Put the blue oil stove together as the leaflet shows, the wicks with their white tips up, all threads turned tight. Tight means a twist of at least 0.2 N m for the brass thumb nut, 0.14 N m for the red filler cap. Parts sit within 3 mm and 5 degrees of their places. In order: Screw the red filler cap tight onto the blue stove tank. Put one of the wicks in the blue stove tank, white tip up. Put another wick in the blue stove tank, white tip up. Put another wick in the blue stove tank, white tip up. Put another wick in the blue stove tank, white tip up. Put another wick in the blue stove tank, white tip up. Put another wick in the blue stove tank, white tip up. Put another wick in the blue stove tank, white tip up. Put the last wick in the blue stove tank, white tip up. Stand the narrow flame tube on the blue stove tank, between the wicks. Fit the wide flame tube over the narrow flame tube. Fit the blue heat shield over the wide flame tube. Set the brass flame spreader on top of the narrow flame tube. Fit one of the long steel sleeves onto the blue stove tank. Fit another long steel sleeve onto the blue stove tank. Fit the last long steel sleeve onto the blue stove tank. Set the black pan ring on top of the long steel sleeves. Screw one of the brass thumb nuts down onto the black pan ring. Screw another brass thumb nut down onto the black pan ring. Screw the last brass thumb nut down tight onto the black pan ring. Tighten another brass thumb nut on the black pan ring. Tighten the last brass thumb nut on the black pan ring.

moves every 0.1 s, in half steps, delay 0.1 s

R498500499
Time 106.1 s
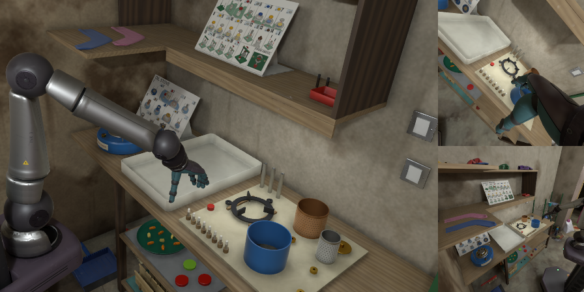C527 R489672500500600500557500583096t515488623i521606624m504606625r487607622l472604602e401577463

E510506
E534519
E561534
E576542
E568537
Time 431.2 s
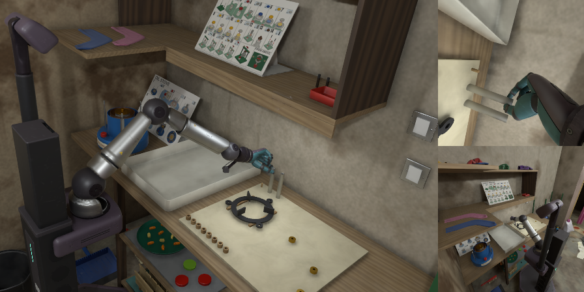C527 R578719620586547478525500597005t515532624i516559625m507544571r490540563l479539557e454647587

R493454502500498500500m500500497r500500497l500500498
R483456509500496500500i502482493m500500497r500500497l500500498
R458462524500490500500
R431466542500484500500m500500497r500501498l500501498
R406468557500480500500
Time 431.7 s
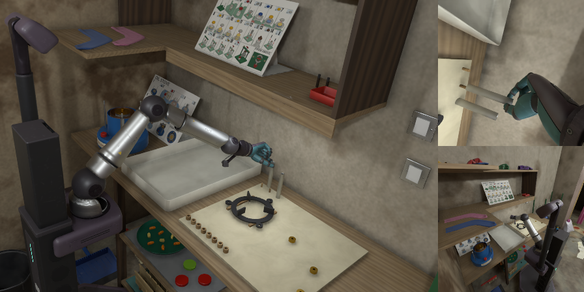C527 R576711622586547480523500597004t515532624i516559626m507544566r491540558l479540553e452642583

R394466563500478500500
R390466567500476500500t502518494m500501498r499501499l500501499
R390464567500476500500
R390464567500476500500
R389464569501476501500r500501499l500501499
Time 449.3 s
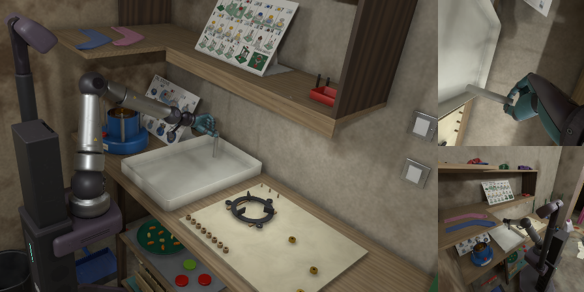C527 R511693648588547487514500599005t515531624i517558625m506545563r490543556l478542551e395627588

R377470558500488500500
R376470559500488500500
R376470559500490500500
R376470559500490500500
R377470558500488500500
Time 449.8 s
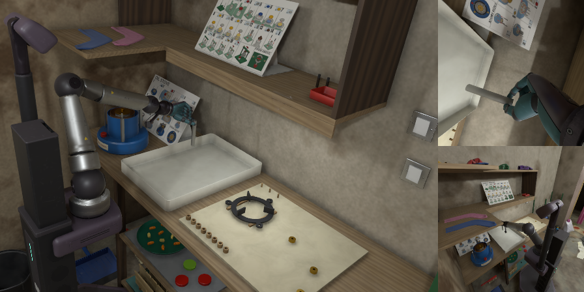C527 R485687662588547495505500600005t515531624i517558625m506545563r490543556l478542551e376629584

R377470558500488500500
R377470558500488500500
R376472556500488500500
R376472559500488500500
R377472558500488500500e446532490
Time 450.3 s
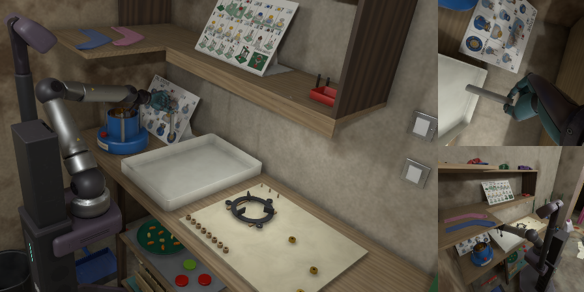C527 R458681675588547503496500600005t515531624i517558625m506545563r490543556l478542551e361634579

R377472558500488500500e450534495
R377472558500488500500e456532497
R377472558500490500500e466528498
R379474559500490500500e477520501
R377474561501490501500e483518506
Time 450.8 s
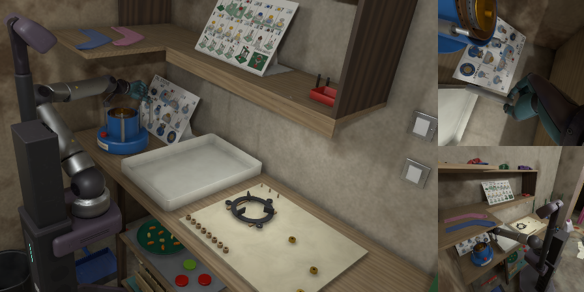C527 R432675689588547511488501599005t515531624i517558625m506545563r490543556l478542551e351640578

R377474561501490501500
R376474559503490500500
R377476558500490500500
R379476559500490500500
R379476559500490500500
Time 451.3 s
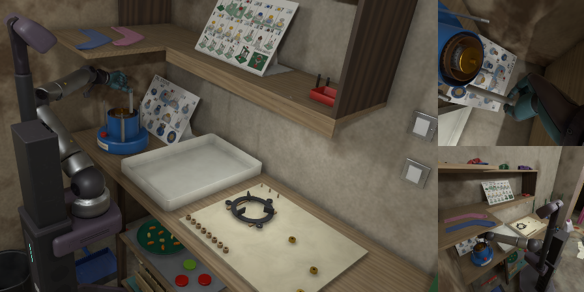C527 R405670702587547517481500598005t515531624i517558625m506545563r490543556l478542551e347645580

R379476559500490500500
R377478561500492500500
R386480557500492500500
R407488547
R432494532
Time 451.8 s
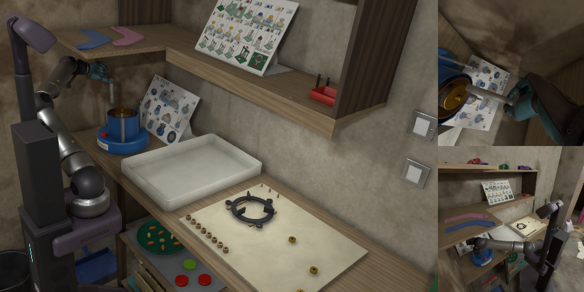C527 R379665716586547522475500597005t515531624i517558625m506545563r490543556l478542551e348653591

R462498517
R483500506501498501500
hold
hold
hold
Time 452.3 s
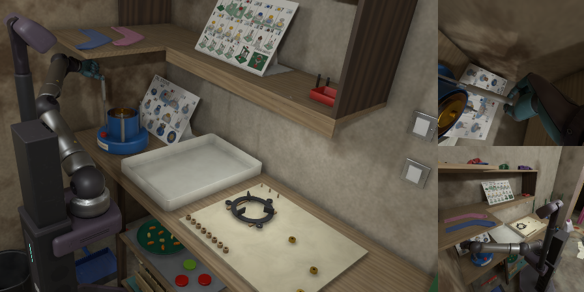C527 R369665720585547524473500596005t515531624i517558625m506545563r490543556l478542551e350657597

hold
R503498497
R504496496
hold
hold
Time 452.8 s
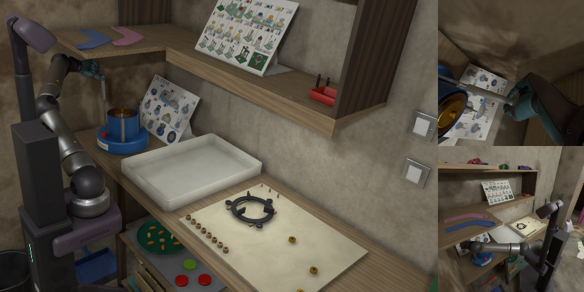C527 R370665720585547524473500596005t515531624i517558625m506545563r490543556l478542551e350657596

hold
hold
R501498501
R503500506
R503504506
R503508503
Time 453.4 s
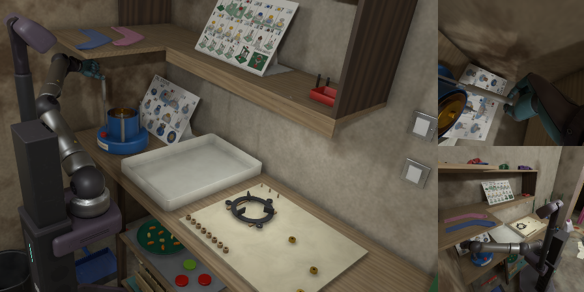C527 R370665721585547524473500596005t515531624i517558625m506545563r490543556l478542551e350657597

R501510499
R501510496t503517495i502486495
R500510497
R500510497
R500512497
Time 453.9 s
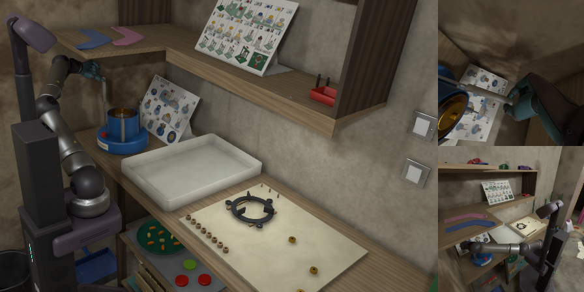C527 R370667721585547524473500596005t516532624i517559625m506545563r490543556l478542551e350658597

R501512496
hold
hold
hold
R501520496
R500542494e477522492
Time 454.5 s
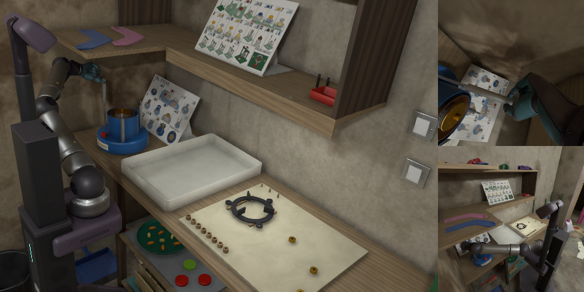C527 R370669721585547524473500596005t516532624i517559625m506545563r490543556l478542551e349658596

R498562493e469528490
R498568493e470530491
R500572494
R501572496
R500572497
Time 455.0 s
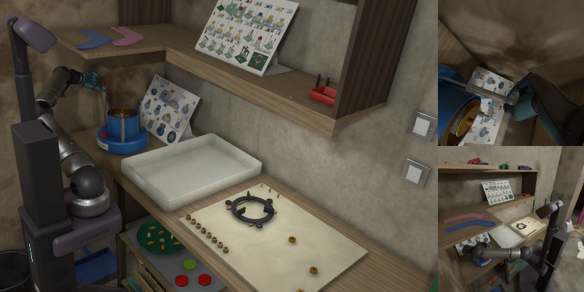C527 R370681721585547524473500596005t516532624i517559625m506545563r490543556l478542551e344663594

R501570499
R501568499
R501562499
R501550496
R501538496
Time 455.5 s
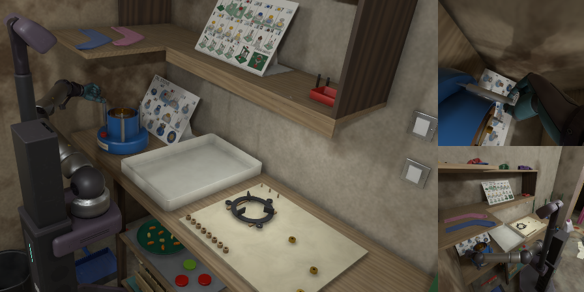C527 R370697721585547524473500596005t516532624i517559625m506545563r490543556l478542551e339669593

R503530497
R501526499
R501516499
R500508497
hold
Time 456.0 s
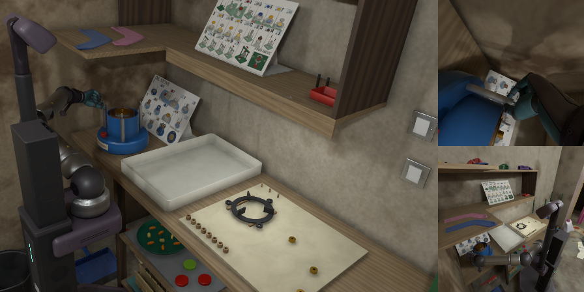C527 R370704721585547524473500596005t516532624i517559625m506545563r490543556l478542551e338672593

hold
R501498499
hold
Rt501508498i501492498
Rt499500500i500499500
Rt500498500i500502500
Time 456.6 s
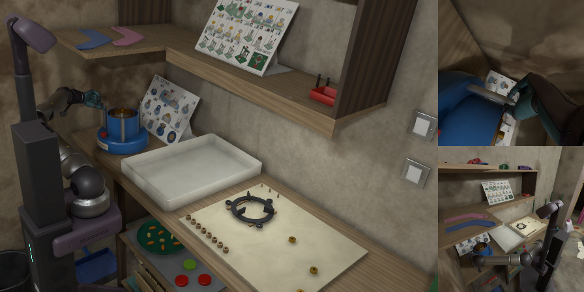C527 R370704721585547524473500596006t516532624i516559625m506545563r490543556l478542551e338672593

Rt500496500i500504500
Rt500490500i499512500m500500502r500499502l500499501
Rt500482500i499521500m500500504r500500504l501498505
Ri499517500m500500506r500499504l500499503
Rt499491500m500500506r500497504l501498503
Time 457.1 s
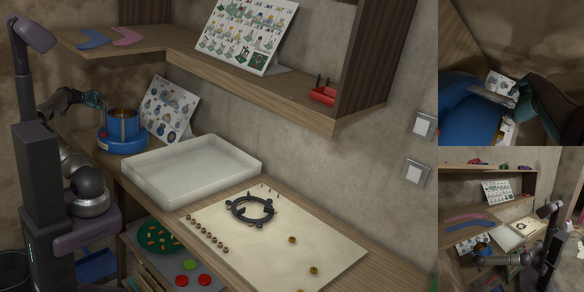C527 R370704721585547524473500596024t516520624i516573626m506545565r490543558l478541553e338672593

Rm500500505r500498504l501498503
Rm500499505r500499505
hold
Rl500500501
R500486497r500500501l500500501
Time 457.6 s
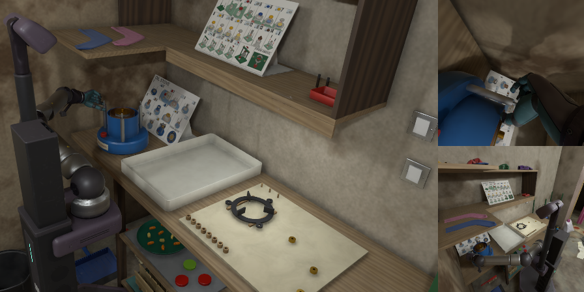C527 R370704721585547524473500596037t515511624i515582626m506544574r490540565l479538558e338672593

R500462497
R501442499l500501501
R503432497
R512438493500502500500
R528450485501504501500
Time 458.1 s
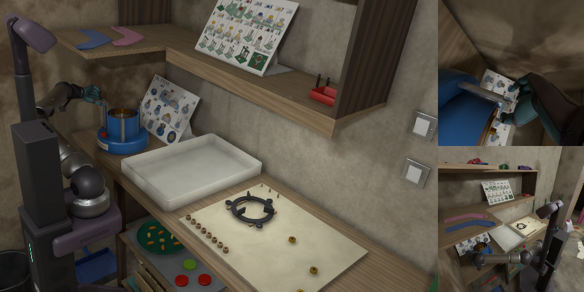C527 R370697721585547524473500596037t515511624i515582626m506544574r490540566l478539559e340668593

R556464473503506506500
R585476456505508510500e498460468
R609486443506510511500
R620494434505510513500
R622498431506512514500
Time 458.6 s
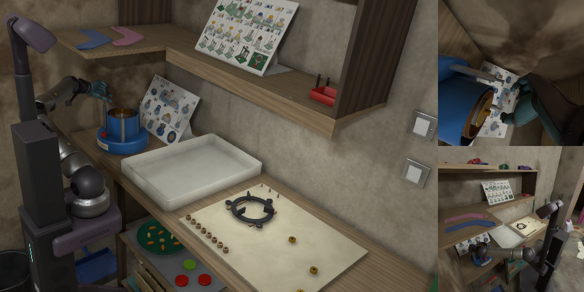C527 R382689714584550521477497597037t515511624i515582626m506544574r490540566l478539559e340660588

R622502428506514514500
R621504427508516515500e527444471
R619506425506516517500e533444473
R618508424506516517500e536444476
R618510421506516517500e536450479
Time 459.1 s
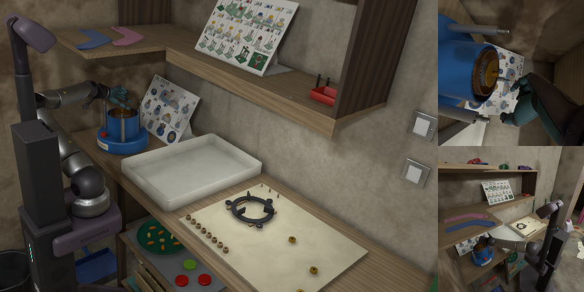C527 R408690699580558516488490599037t515511624i515582626m506544574r490540566l478539559e345648581

R616510420508516518500
R615512418509516520500
R615512418509518520500
R613512417509518520500
R612512416508518518500
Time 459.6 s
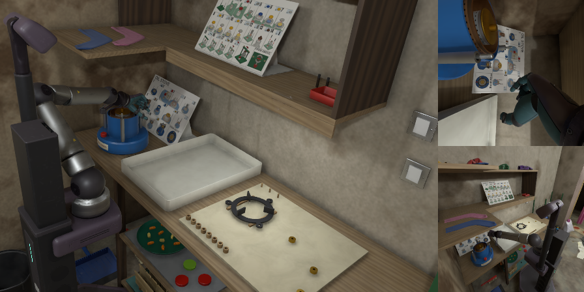C527 R433693683572568511501483599037t515511624i515582626m506544574r490540566l478539559e354636576

R610514414509518520500
R610514412508520521500
R610516412508520521500
R609516410508518521500
R607516409509518520500
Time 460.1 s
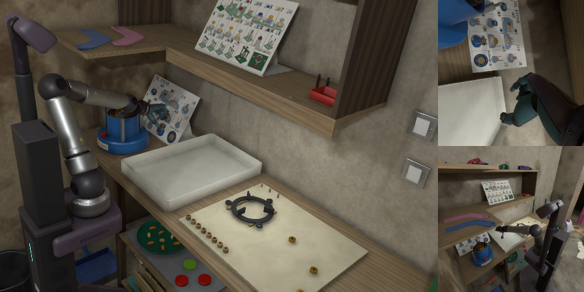C527 R456697664563578506518479596037t515511624i515582626m506544574r490540566l478539559e370625572

R606516407509518520500
R605518406509520520500
R595516413509518520500
R580514427506514517500
R565510440506512514500
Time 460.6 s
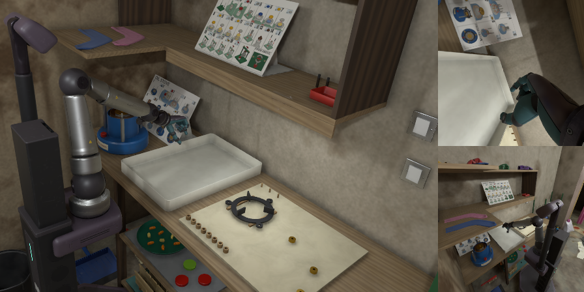C527 R479701645551586503534477591037t515511624i515582626m506544574r490540566l478539559e392617563

R556508446506510511500
R551508449505510510500
R548508452505510510500
R544508453503508508500e537498478
R544508456503508508500e535500478
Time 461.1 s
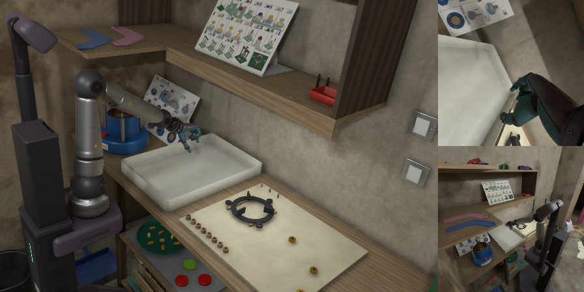C527 R491704634543590503543477587037t515511624i515582626m506544574r490540566l478539559e405615556

R542508455504508507500e535500478
R547508450505508510500e539502476
R549510447505508510500e539502476
R551510446505508510500e538502480
R556512440506510511500e536504482
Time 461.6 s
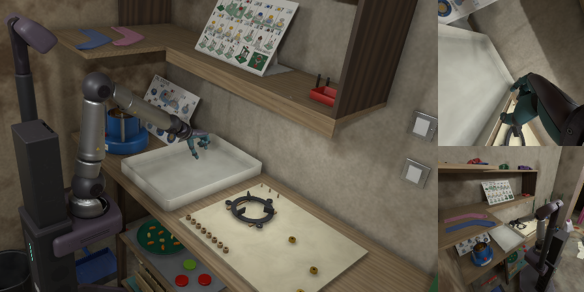C527 R500706624537593503550477584037t515511624i515582626m506544574r490540566l478539559e413615551

R568516424506512514500
R582522410508514515500
R590526398508516515500
R590528395509516517500
R589530394508516515500
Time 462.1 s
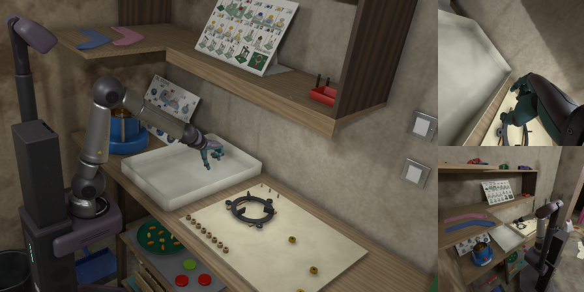C527 R515710609528596504559479578037t515511624i515582626m506544574r490540566l478539559e423616547

R587534392508516515500
R584536393508514515500
R583540391506514514500
R577546394506512514500
R569554400505512513500
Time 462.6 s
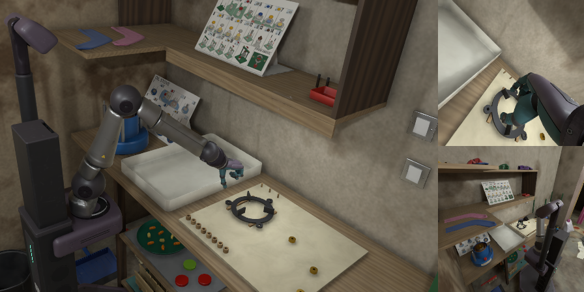C527 R534718586517598507569483570037t515511624i515582626m506544574r490540566l478539559e438621543

R553558420505510510500
R534552447
R516534471500504503500
hold
R500502497500500500500
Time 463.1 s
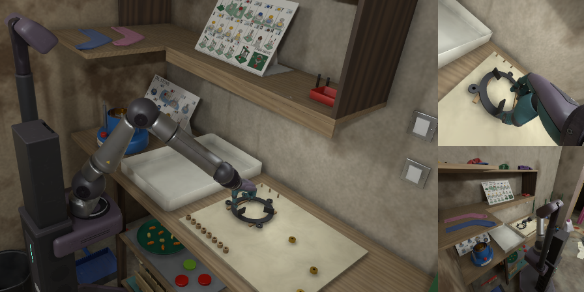C527 R544729571511599509575486565037t515511624i515582626m506544574r490540566l478539559e450628538

hold
hold
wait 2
R497500500
R496500502
hold
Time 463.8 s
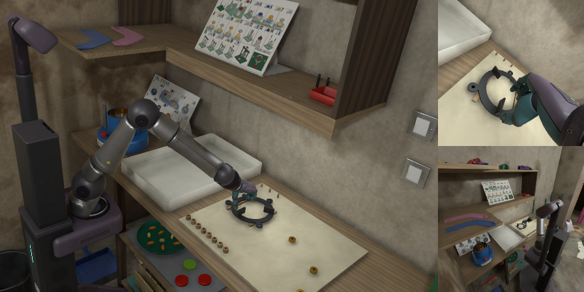C527 R544729570511599509575486565037t515511624i515582626m506544574r490540566l478539559e451629538

R496498502
hold
hold
hold
R499514499
R498528496
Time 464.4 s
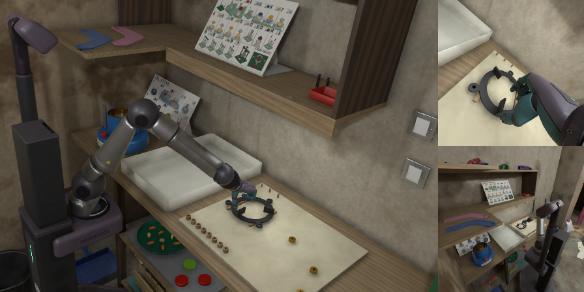C527 R544729571511599509575486565037t515511624i515582626m506544574r490540566l478539559e451628538

R498538496
R498536496
R499536499
R497532500
R497522500
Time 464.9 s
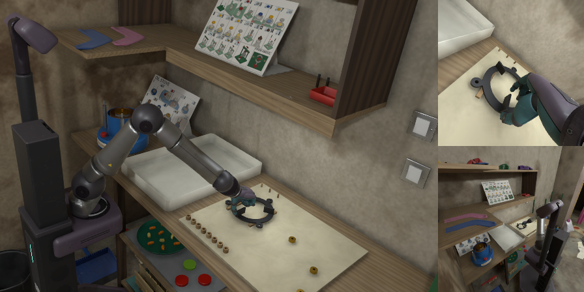C527 R544737570511599509575486565037t515511624i515582626m506544574r490540566l478539559e454631536

hold
hold
hold
R499500499t500505500i500495500
hold
Ri500495500
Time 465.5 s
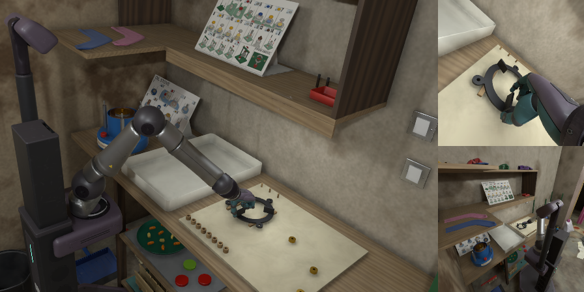C527 R544739570511599509575486565033t515514625i515579626m506544574r490540566l478539559e456633534

Rt500504500i500495500
Rt500504500i500495500
Rt500504500i500494500
Rt500500499i500499500
Rt501507499i501492499m500500499r500500499
Rt501515497i502485496m500500497r500500497l501500497
Rt501521496i502480494
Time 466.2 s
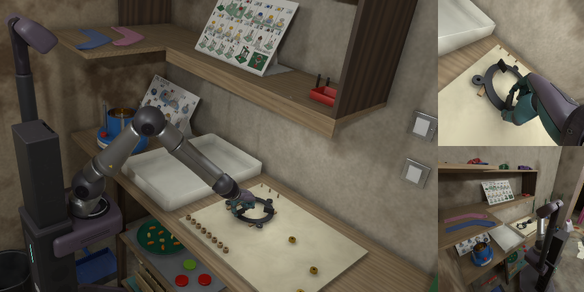C527 R544739570511599509575486565026t515518624i515573626m506544574r490540566l478539559e456633534

R497496500i502481495m500500497r500500497
R497490500t501521496i502480495m500500497r500500497l501500498
R497482500m500500497l500500498
R496470504m500500497r500500497l500500498
R495460511m500500497l500500498
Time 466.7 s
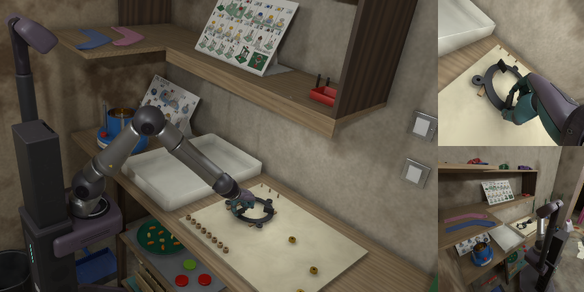C527 R544739570510599509575486565024t515519624i515572625m506544569r490540561l479539555e456632535

R489448523m500500497r500501497l500501498
R481438535
R471434555m500500497l500501498
R461434571m500501498r499501498
R450436585
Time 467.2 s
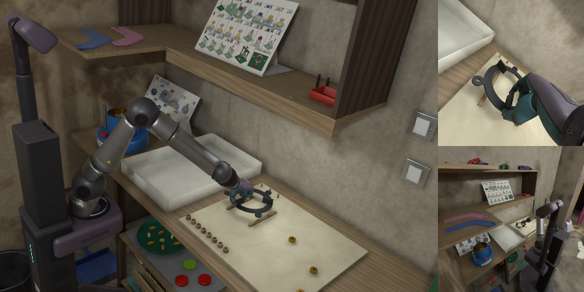C527 R541729576510599509575486565024t515519624i515572625m507544565r490541558l479540552e449627540

R441438595501500499500
R434440600m500501499r500502499l500501500
R430442601503500497500
R425444600
R424446599
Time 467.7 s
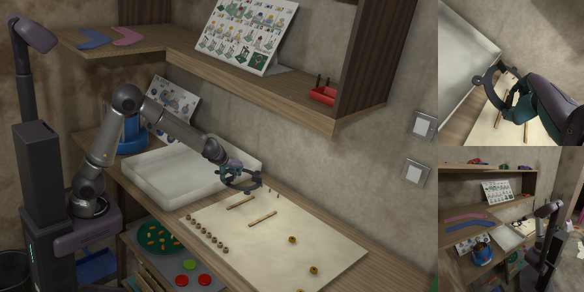C527 R529716596511599509575486565025t514519624i515572625m506545563r490543556l478542551e435620549

R420448597
R417450595
R414450592
R412450591
R408452589503500497500
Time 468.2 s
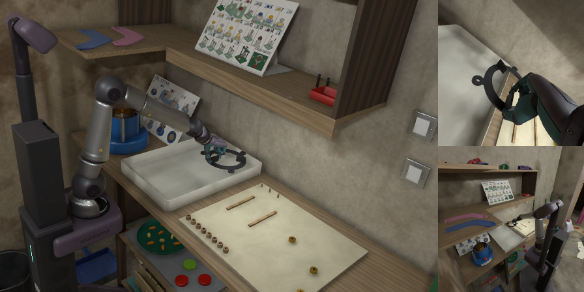C527 R512706617511599509575485565025t514519624i515572625m506546562r490543556l478542551e420616554

R407454588
R404454585
R401456582
R398456580
R396458575
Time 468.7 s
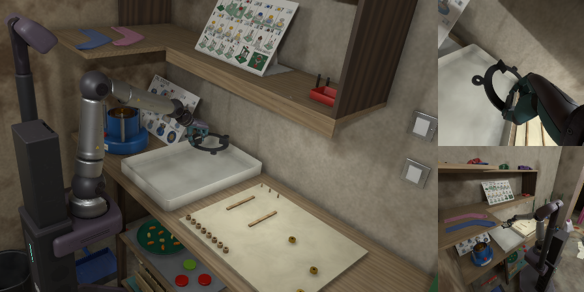C527 R492697636512599510574484565025t514519624i515572625m506546562r490543556l478542551e408615555

R395458574
R392460571
R389464569
R387466564503500497500
R386468560
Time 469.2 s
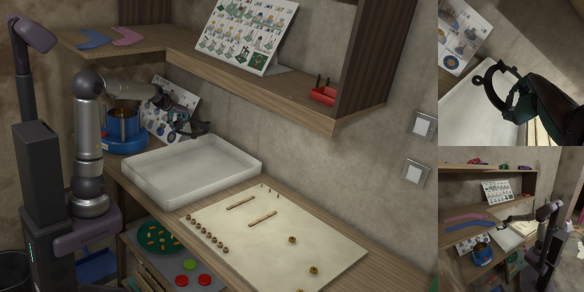C527 R469689652512599510575484565025t514519624i515572625m506546562r490543556l478542551e403614554

R387474556
R393482547e479502516
R402490540
R419496531503500500500
R437500523
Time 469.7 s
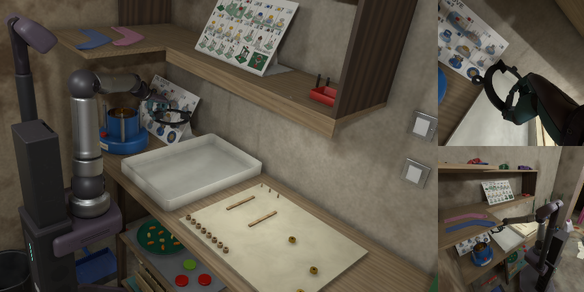C527 R446684664513599511574483565025t514519624i515572625m506546562r490543556l478542551e399615556

R459504514
R475504506
R489502500
hold
hold
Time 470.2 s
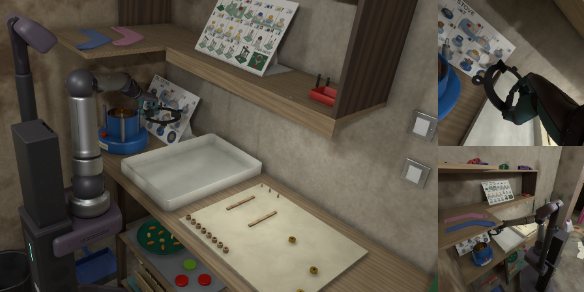C527 R437685668513599511575483564025t514519624i515572625m506546562r490543556l478542551e397615558

R500498497
hold
Rt503520495
hold
hold
R503496494
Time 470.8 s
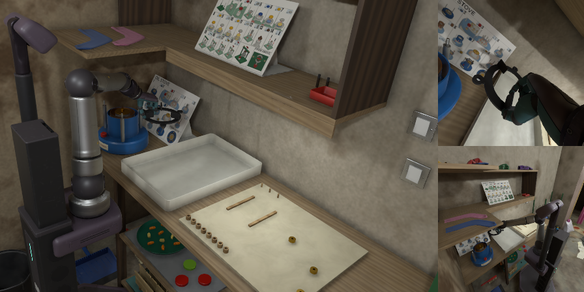C527 R437686668513599511574483565024t515519624i515572626m506546562r490543556l478542551e397615558

hold
hold
hold
hold
R490496502
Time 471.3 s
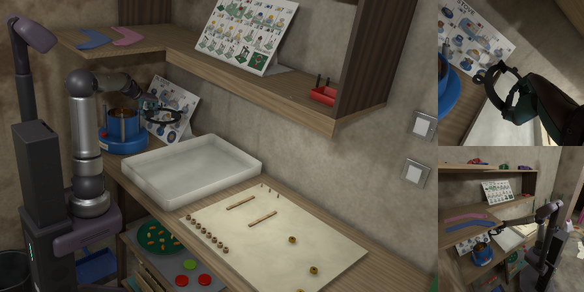C527 R437686668513599511575483565024t516520624i515572626m506546562r490543556l478542551e397615558

R480496509
R462496520
R449496529
R429496540t500520496i503479494
R415496549
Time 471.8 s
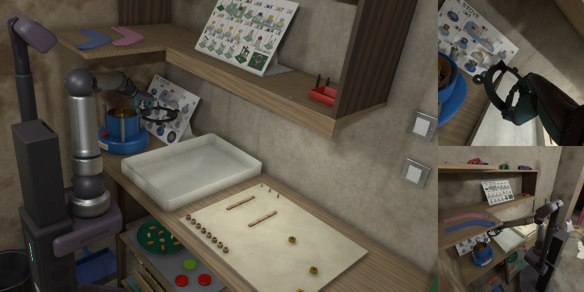C527 R430686672513599511575483564024t516520624i515572626m506546562r490543556l478542551e396616560

R403496557503500497500
R397496560
R396496561
R397496560
R399498558501498499500
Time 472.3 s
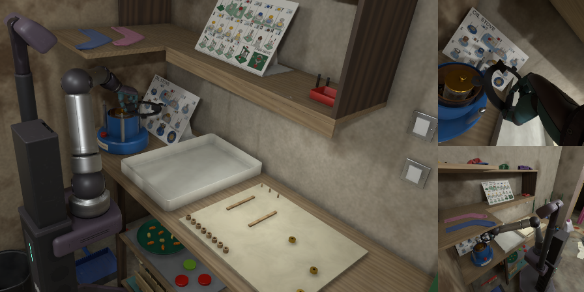C527 R410685685514598512574482564025t514519624i515572625m506546562r490543556l478542551e390619571

R403498557
R410498552
R418500546
R432502538t503520496
R449502529
